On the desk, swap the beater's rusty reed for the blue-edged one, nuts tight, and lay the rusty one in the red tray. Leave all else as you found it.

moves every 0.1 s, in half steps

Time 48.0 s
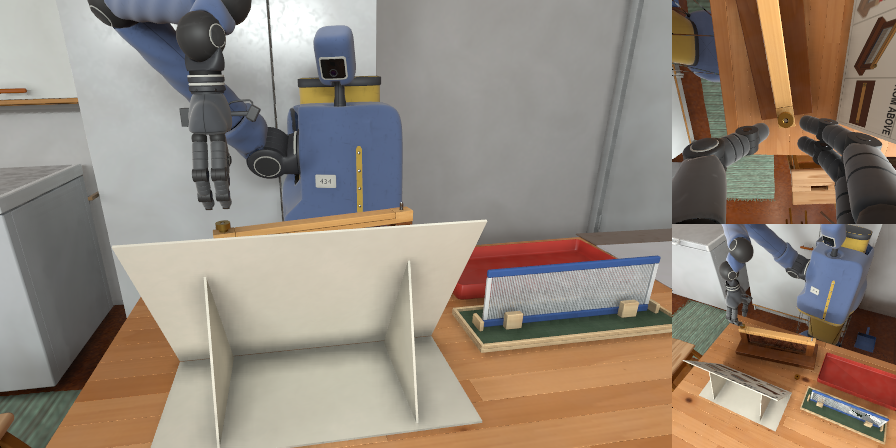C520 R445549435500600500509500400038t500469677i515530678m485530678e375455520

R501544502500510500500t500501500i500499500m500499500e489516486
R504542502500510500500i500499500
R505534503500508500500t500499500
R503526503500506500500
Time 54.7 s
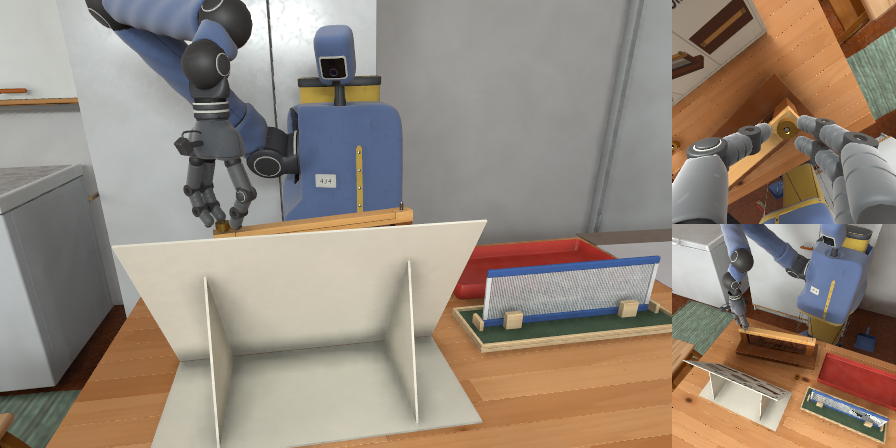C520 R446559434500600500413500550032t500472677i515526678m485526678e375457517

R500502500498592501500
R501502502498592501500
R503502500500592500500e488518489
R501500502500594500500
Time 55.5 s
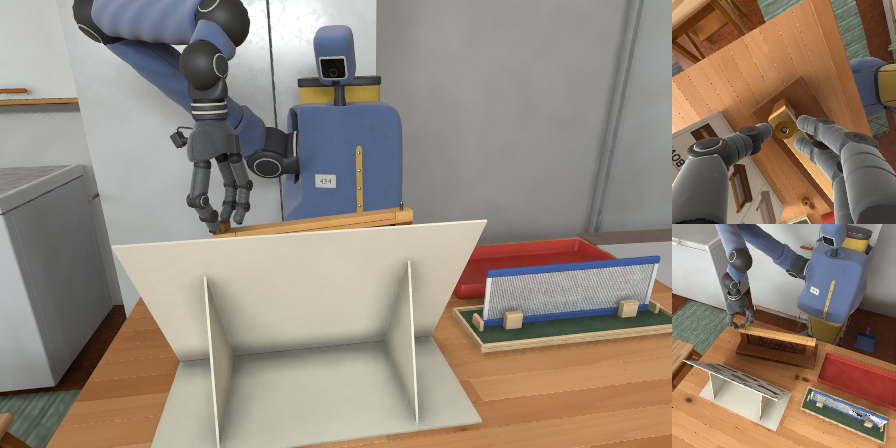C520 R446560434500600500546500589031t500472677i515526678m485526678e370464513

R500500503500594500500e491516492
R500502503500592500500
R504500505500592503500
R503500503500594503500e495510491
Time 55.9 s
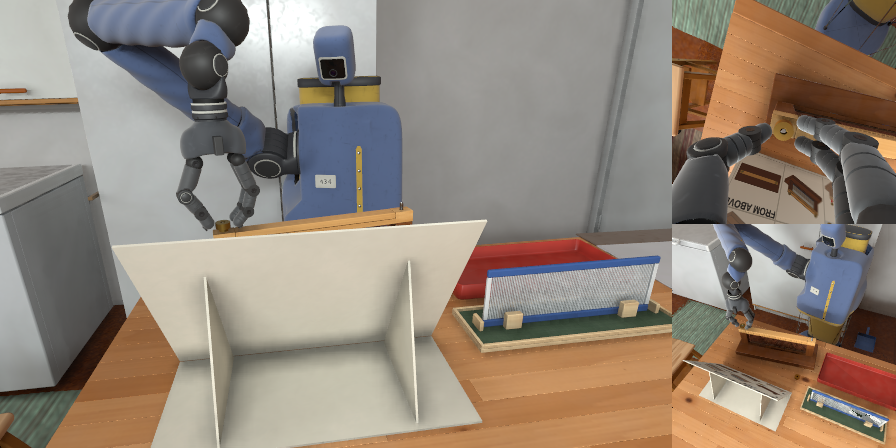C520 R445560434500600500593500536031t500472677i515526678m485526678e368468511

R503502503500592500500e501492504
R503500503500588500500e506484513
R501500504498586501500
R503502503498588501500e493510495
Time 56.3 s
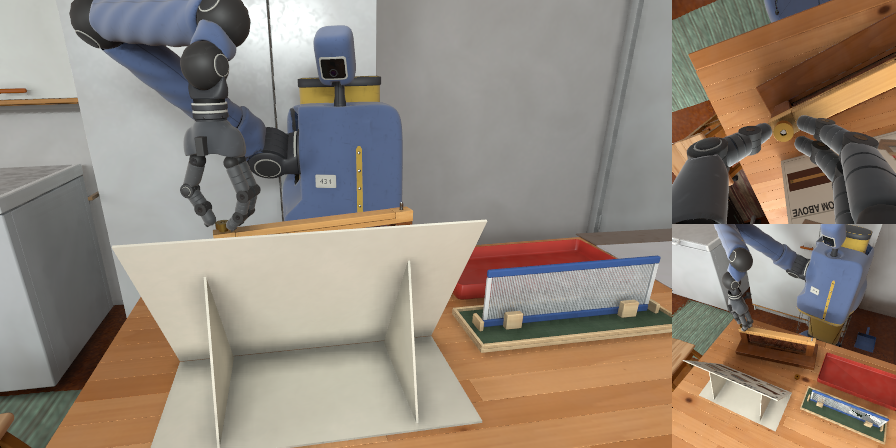C520 R445560434500600499595500469031t500472677i515526678m485526678e368467511

R503502503500590500500
R503500503500590500500e503496503
R503500503500588500500e510482512
R504498505498586501500
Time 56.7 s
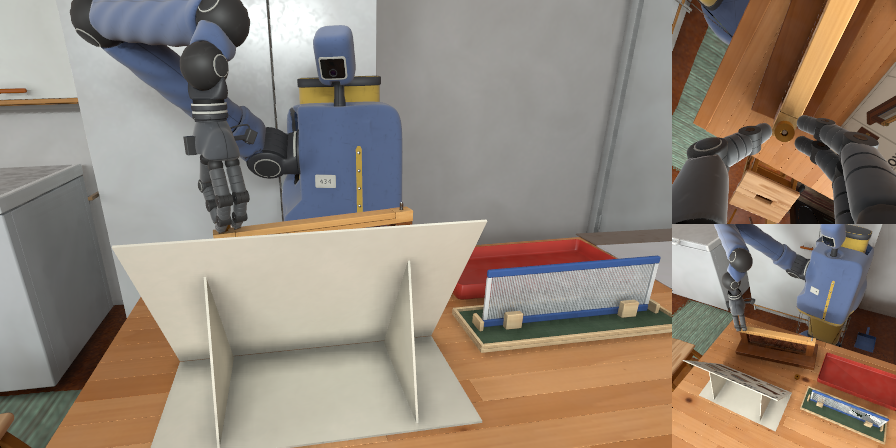C520 R445560434500600500553500415031t500472677i515526678m485526678e369466512

R505500503498590501500e495510494
R503502500500580500500
R501502502500546500500
hold
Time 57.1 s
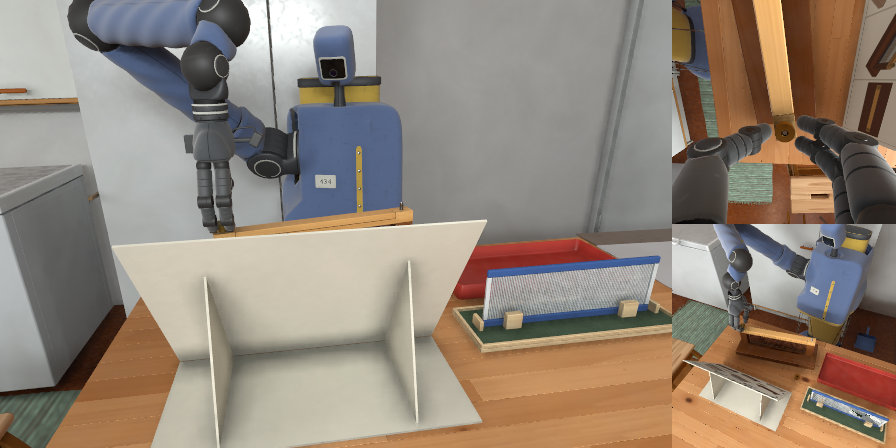C520 R445560434500600500510500400031t500472677i515526678m485526678e368468510

hold
hold
R503500503500506500500t500506500i500495500m500494500e505490506
R501500502500510500500e506484511
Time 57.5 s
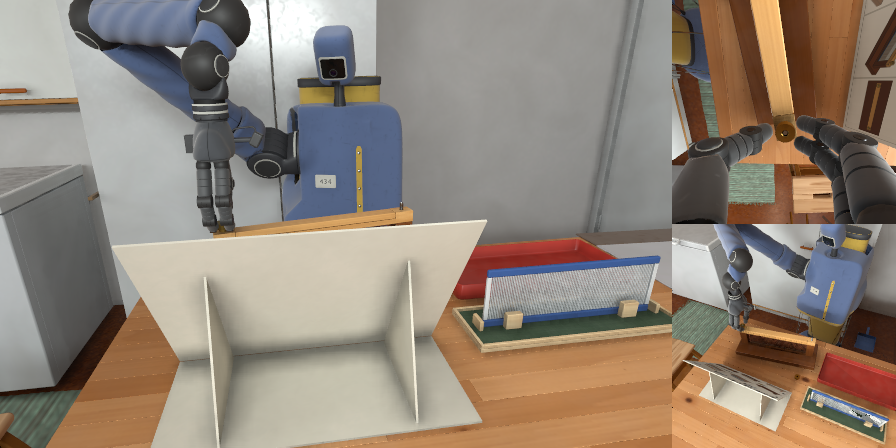C520 R445560434500600500508500400029t500473677i515525678m485525679e368467511

R503500503t500506499m500494499e504490507
R503502503500502500500t500506499i500495500m500494499
Rt500506500i500495500m500499500
Rt500499500
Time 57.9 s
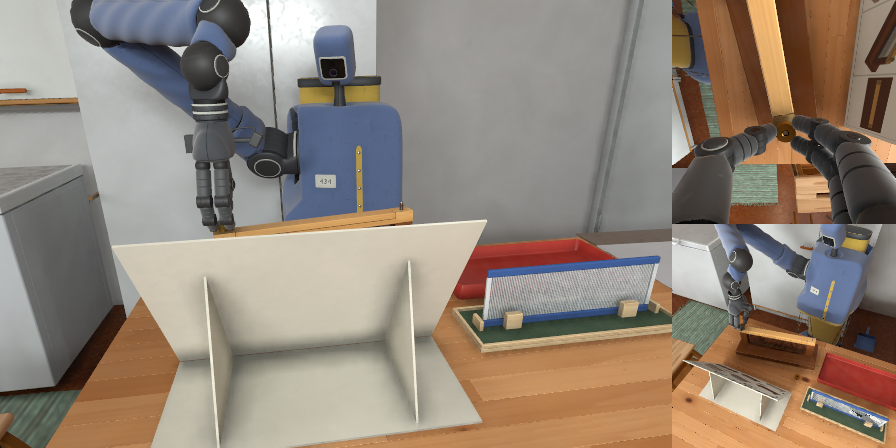C520 R445560434500600500505500400018t500479677i515519678m485520678e369466512

Rt500499500i500495500
Rt500502499i500499500m500498499
Rt500508498i500497499m500495498
R503500503500494500500t500513496i500495498m500492497
R501500502500460500500
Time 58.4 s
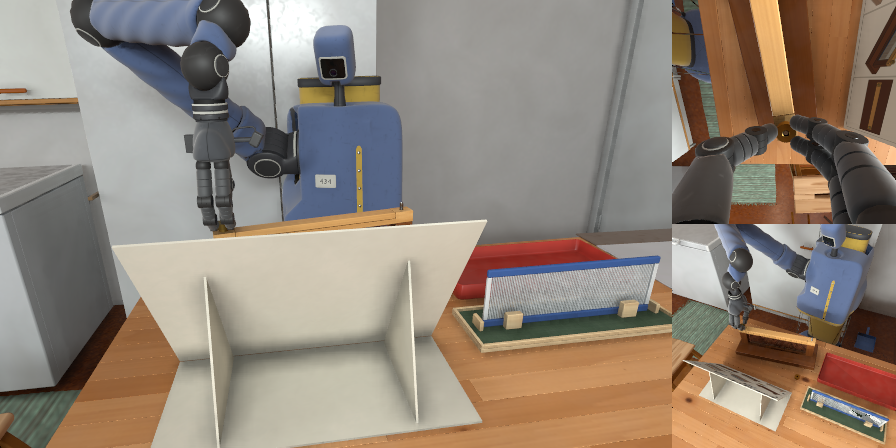C520 R445560435500600500511500401015t500481677i515517678m485520678e369466512

R501500502500424500500i500494498e505488509
R500500500500408500500t500511496i500494497m500491497
R500500500500404500500t500513495i500493497m500490497e507486512
R502500499499402498500i500493497
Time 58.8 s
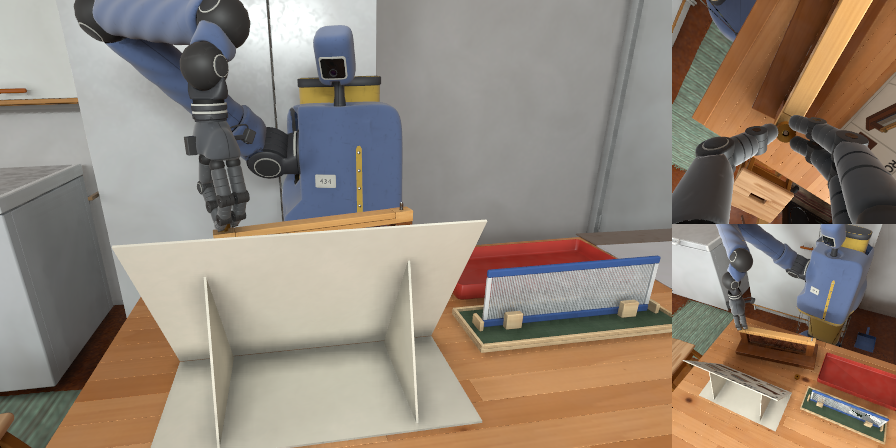C520 R445560435500600500572500431014t500481677i515516677m485519678e370463514

R502500499499404498500e507484512
R503500497500404500500
R504500499500402500500e513482510
R504500499500404500500
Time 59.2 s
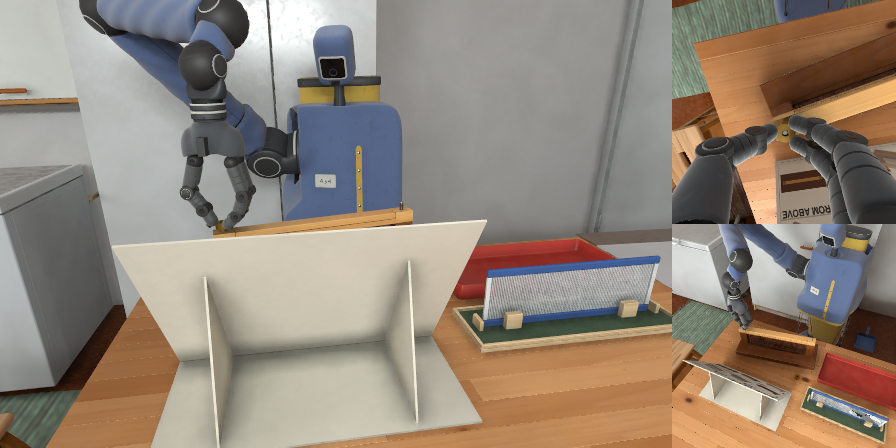C520 R445560434500600500600500497014t500480677i515515677m485518678e373460516

R504500499499404498500e511482514
R506500498499404498500
R507500499500404500500e515484511
R507500499500404500500
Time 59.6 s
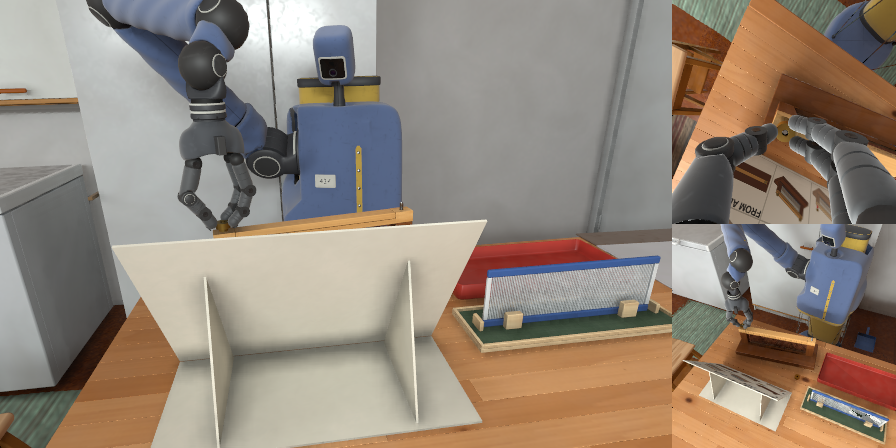C520 R445560434500600500576500565014t500480677i515515677m485518678e376456519

R507500499500404497500e516482513
R508500501500404497500
R507500502500404500500
R508502504500404500500e520478512
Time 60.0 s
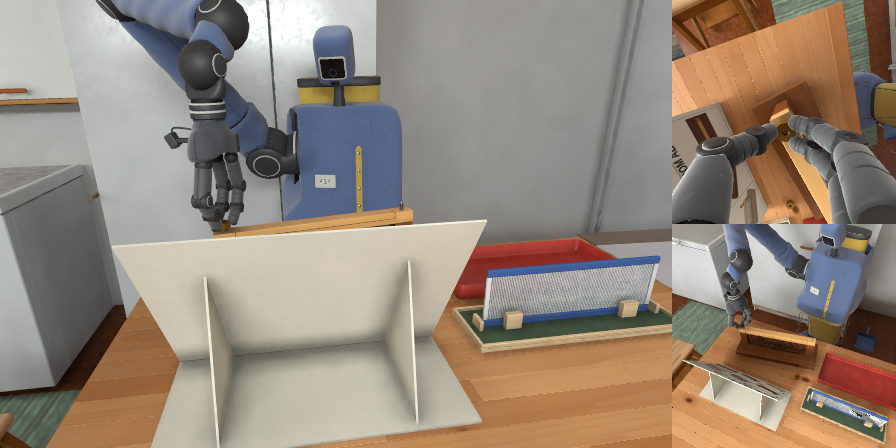C520 R445560433500600500513500599014t500480677i515515677m485518678e380452521

R508502504500404500500e521478516
R508500504500404497500e520480515
R508500504500404497500e520482515
R507500505500402500500e521480513
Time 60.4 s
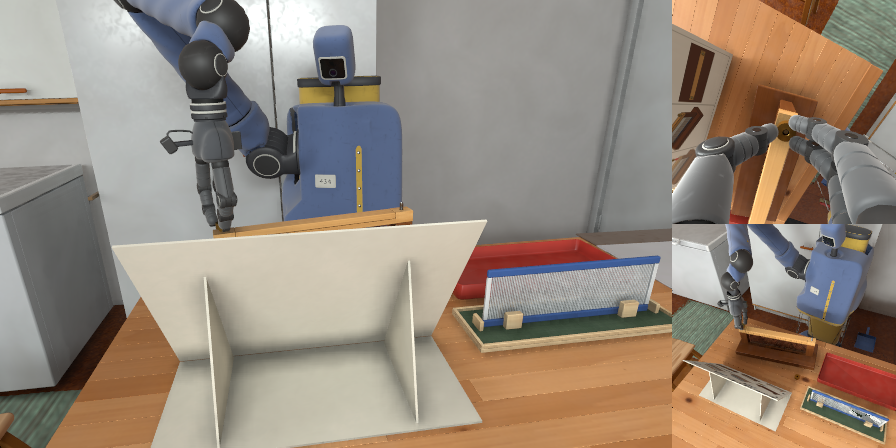C520 R446560433500600500443500582014t500481677i515516677m485518678e385446525

R508500506500400500500e523480515
R507500505502402499500e524480517
R505500506502404499500e517486512
R504500507500404497500e505494506
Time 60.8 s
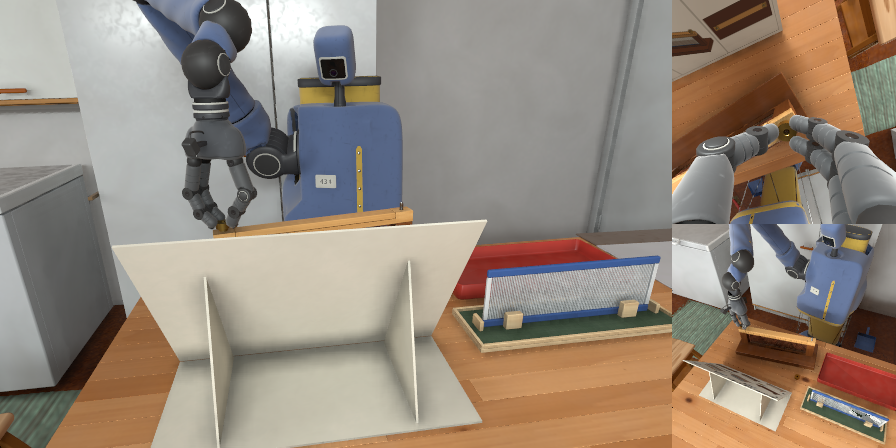C520 R446559434500600500402500522013t500482676i515516677m485519678e390442528

R502502506502404499500e497498503
R502502506500404500500e497502500
R502502506500406500500e497502500
R501502504500426500500
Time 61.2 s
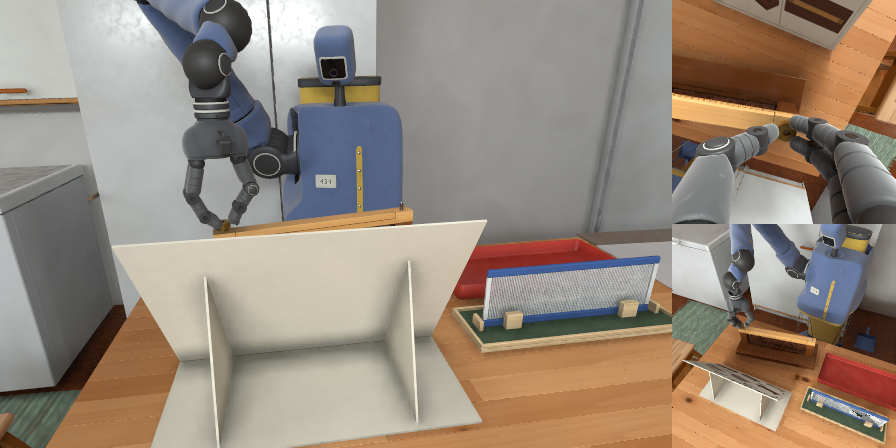C520 R446559434500600500412500453013t500482676i515516677m485519678e390442528

R501502504500464500500
hold
hold
R501502502500504500500t500509496i500495498m500492497e487512490
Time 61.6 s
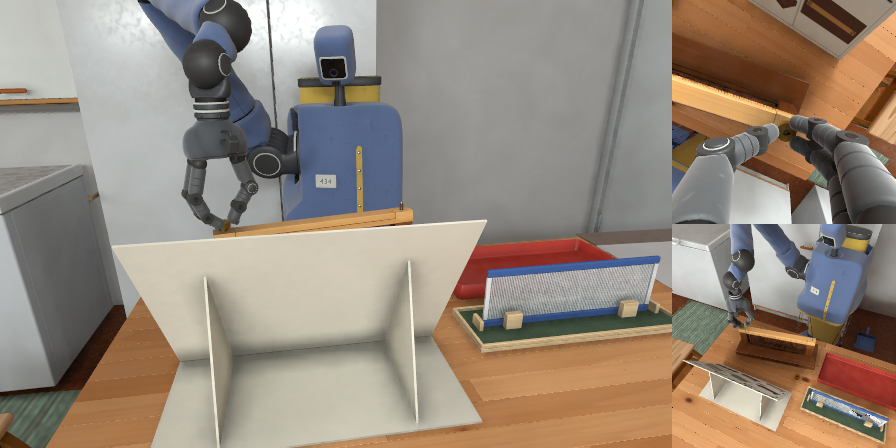C520 R446559434500600500416500446013t500482676i515516677m485519678e391441529

R503502503500508500500t500503499i500498499m500497499e479518484
Rt500499500i500501500m500501500e480516485
R503502503500510500500t500498500i500502500m500502500e478520482
R501502502500542500500t500497500i500504500m500503500e451548463
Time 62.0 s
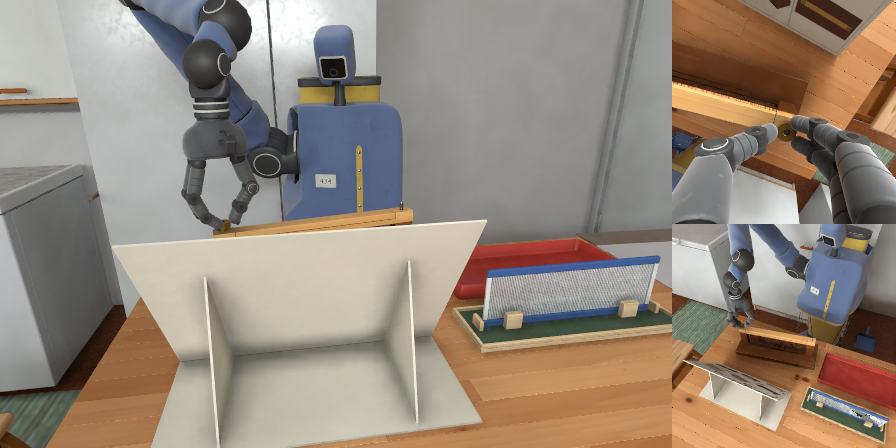C520 R446559434500600500411500454018t500480676i515518677m485522678e386445526

R501502502500578500500t500496500i500504500m500504500e448554460
R500504500501596502500t500494500i500508500m500505499
R504500502501600502500t500495500i500507501m500503500
R507498502500598500500i500504501
